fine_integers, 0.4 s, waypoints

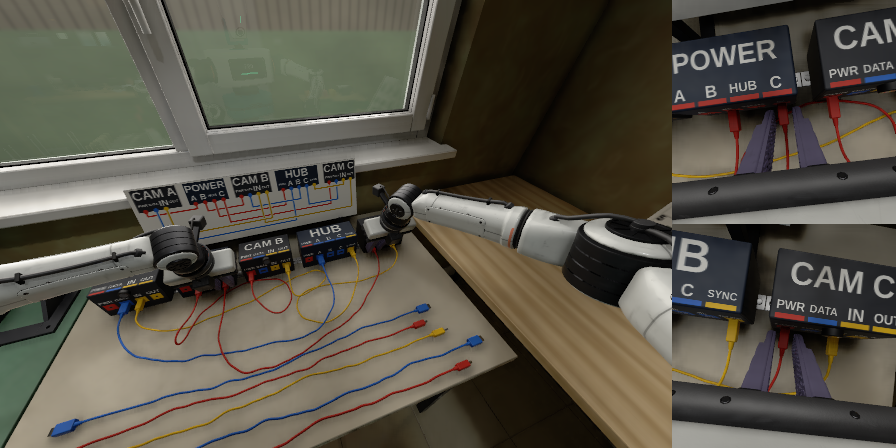R 656 -69 49, 36 15 -92, 39 -92 0, 23. L 483 339 50, 36 15 -92, 39 -92 0, 23. Base. Camera 154 7 564, 76 7 -65, 9 -100 0
65570,-6946,4929,-29447,-5968,-5914,2279,48335,33889,5009,-29476,-6008,-5927,2279,0,0,0

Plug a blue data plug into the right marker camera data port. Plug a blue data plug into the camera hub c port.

64257,-7455,7641,-29726,-5090,-5978,2279,46618,34130,7880,-29135,-6850,-5864,2279,8,7,0
